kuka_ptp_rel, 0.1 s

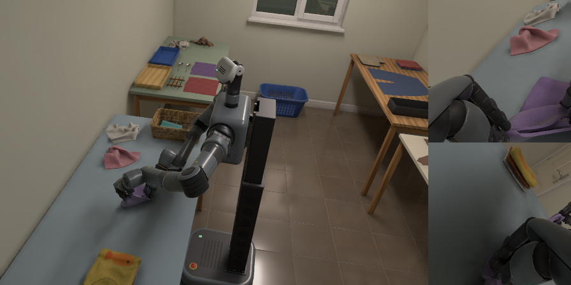R joints 29 23 -77 106 12 -49 5, 395 143 820, 31 1 -95, 15 99 5, 0, tips 16 47 122, 24 54 124, 6 50 124, -13 48 121. L joints 22 97 -51 129 77 -24 17, 465 273 928, -9 -15 -98, -86 50 0, 0, tips 14 -34 123, 24 -49 125, 6 -49 125, -13 -47 121. Torso joints 712. Base. Camera -18 1423 2098, 7 -82 -57, -98 -15 9

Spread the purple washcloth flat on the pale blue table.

R: GRIP(0.5)
L: PTP_REL {A1 0.00, A2 -0.01, A3 0.00, A4 -0.03, A5 0.06, A6 0.01, A7 -0.07}
L: GRIP(0.5)
